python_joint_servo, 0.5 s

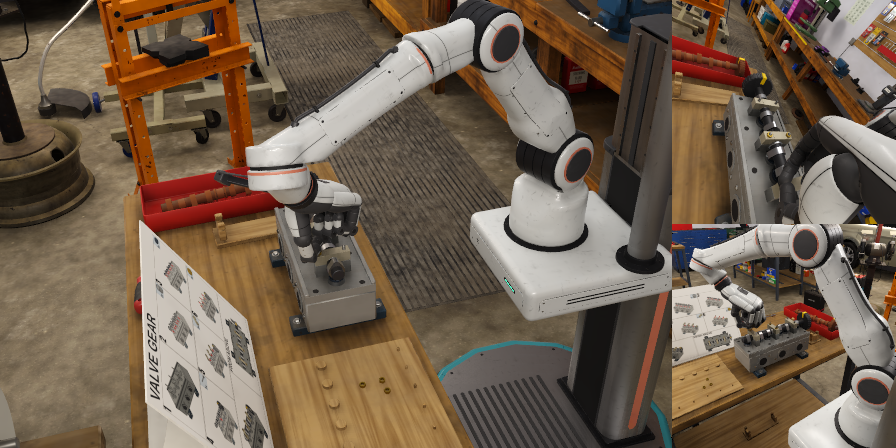R joints -20 29 80 -65 130 105, 565 88 153, 1 -1 -100, -66 -76 0, 0, tips 19 58 153, 27 70 155, 10 64 89, -14 61 80, -31 60 72. Torso joints 472. Base. Camera 757 1173 958, -17 -81 -56, -97 24 -5
arm.servo_j([-0.344, 0.506, 1.400, -1.131, 2.261, 1.836])
arm.gripper.move(0.000)
arm.move_thumb(0.019, 0.058, 0.153)
arm.move_index(0.027, 0.070, 0.155)
arm.move_middle(0.010, 0.064, 0.089)
arm.move_ring(-0.014, 0.061, 0.080)
arm.move_little(-0.031, 0.060, 0.072)
torso.move(0.472)
base.move(0.000, 0.000, 0.000)

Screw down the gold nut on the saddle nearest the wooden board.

arm.servo_j([-0.179, 0.616, 1.233, -0.867, 2.495, 2.342])
arm.move_thumb(0.026, 0.074, 0.146)
arm.move_index(0.030, 0.059, 0.148)
arm.move_ring(-0.014, 0.061, 0.079)
